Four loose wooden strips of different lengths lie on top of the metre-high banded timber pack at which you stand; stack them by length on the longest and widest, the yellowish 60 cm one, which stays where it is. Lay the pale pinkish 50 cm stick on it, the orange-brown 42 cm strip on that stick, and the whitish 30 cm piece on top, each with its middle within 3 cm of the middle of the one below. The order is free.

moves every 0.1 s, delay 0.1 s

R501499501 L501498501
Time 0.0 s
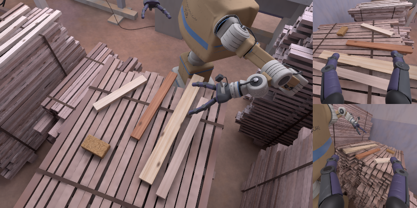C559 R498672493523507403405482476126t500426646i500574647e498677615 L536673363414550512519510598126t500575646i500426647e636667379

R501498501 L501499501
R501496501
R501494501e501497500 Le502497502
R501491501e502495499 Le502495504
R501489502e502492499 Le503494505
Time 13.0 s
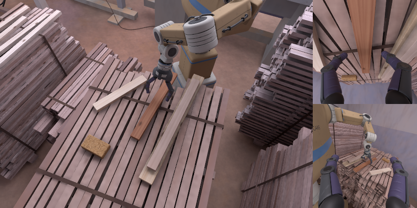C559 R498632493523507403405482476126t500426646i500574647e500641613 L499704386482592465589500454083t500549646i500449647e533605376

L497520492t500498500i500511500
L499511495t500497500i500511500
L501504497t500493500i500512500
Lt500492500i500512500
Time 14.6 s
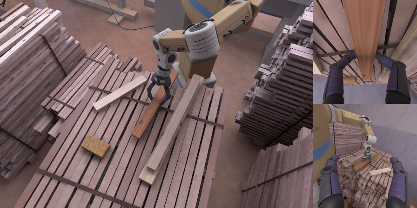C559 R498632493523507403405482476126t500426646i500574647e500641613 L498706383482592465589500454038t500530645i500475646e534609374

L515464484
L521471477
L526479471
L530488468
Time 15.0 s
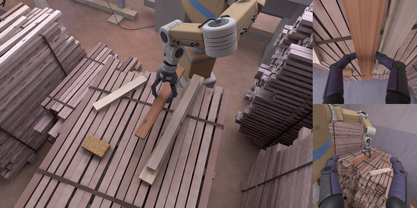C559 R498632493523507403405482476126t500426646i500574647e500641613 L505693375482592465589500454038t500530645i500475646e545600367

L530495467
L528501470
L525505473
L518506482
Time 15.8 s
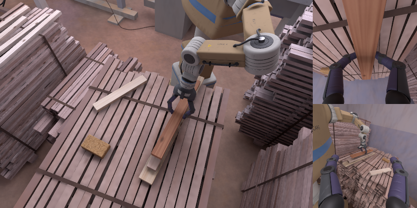C559 R498632493523507403405482476126t500426646i500574647e499641613 L521694357482592465589500454038t500530645i500476646e572604356

hold
hold
hold
L500498502
hold
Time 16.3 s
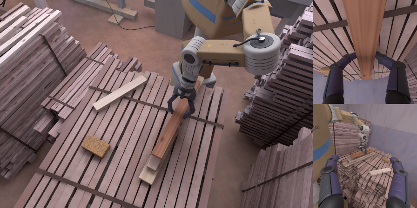C559 R498632493523507403405482476126t500426646i500574647e499641613 L521694357482592465589500454038t500530645i500476646e573604356

L500498502
hold
hold
hold
L500504501
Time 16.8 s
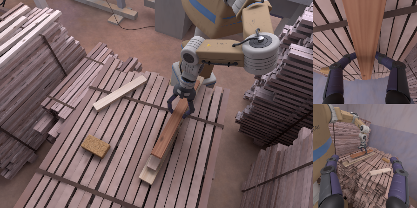C559 R498632493523507403405482476126t500426646i500574647e500641613 L521694357482592465589500454038t500530645i500476646e572604356

L499510502
L500513502
L501512501
L501508501
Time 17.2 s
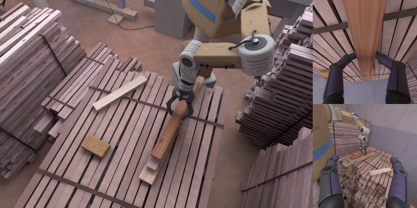C559 R498632493523507403405482476126t500426646i500574647e500641613 L520699357482592465589500454038t500530645i500476646e570606356

L501504501
hold
hold
Lt500477492i500533486
Lt500492498i500512497
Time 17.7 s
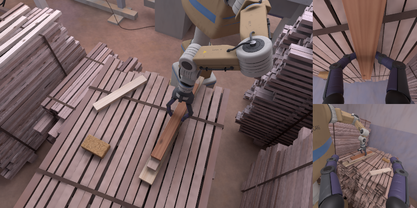C559 R498632493523507403405482476126t500426646i500574647e500641613 L520702357482592465589500454038t500530645i500475646e569608356

L501497501t500501500i500499500
L501496501t500503500i500497500
L502491503t500505500i500496500
L501483507t500517500i500480500
L493474515500501500500t500527501i500470500
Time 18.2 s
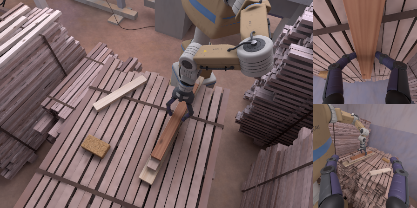C559 R498632493523507403405482476126t500426646i500574647e500641613 L520700358482592465589500454045t500534645i500472646e570607356

L482468523500504500500i500471500
L470473529499506500500i500483499
L461482532499507500500e453479521
L458489533499508500500e453481525
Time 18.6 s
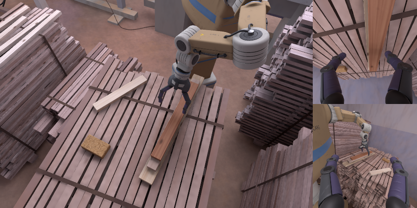C559 R498632493523507403405482476126t500426646i500574647e499641613 L513689366479592466586500450101t500560646i500442647e561600359

L458493532499508500500i500499500e457489526
L456496533500509501500e460497527
L456499532500509501500e463500528
L457502531499509501500
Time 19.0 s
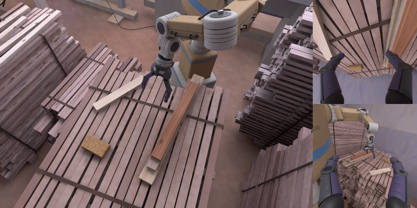C559 R498632493523507403405482476126t500426646i500574647e499641613 L493686380476591467580500440104t500561646i500440646e542595371

L456504532499509501500
L457508531500509502500
L459511528500508502500
L463516525500509502500
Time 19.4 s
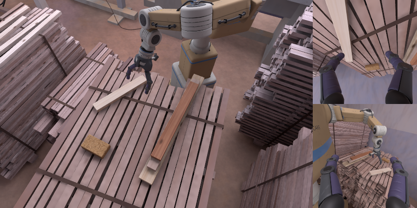C559 R498632493523507403405482476126t500426646i500574647e500641613 L474688394471591470571499430105t500561646i500439647e527598384

L468520520499509502500
L481518511499507502500
L492514504500504501500
L499507499500502501500
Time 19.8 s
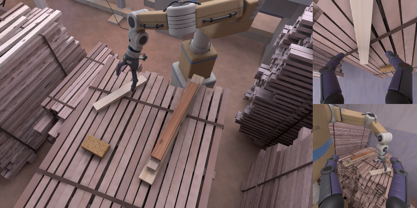C559 R498632493523507403405482476126t500426646i500574647e500641613 L460696403467590472563499422105t500561646i500439647e520605394

L502502498
hold
hold
hold
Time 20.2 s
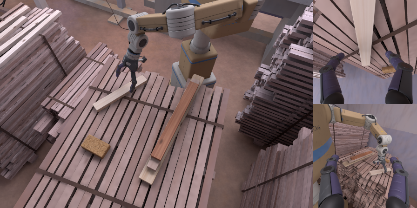C559 R498632493523507403405482476126t500426646i500574647e500641613 L459699403466590473561500421105t500561646i500439647e519607394

hold
hold
L503499498
hold
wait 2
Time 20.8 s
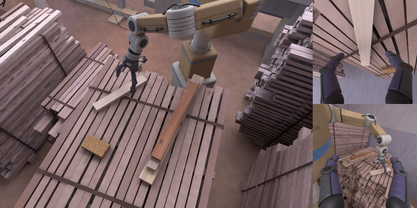C559 R498632493523507403405482476126t500426646i500574647e500641613 L459699403466590473561500421105t500561646i500439647e520607394

L497509496t500490500i500510500
L493519492t500488500i500512500
L491525491i500512500
L491526491t500495500i500512500
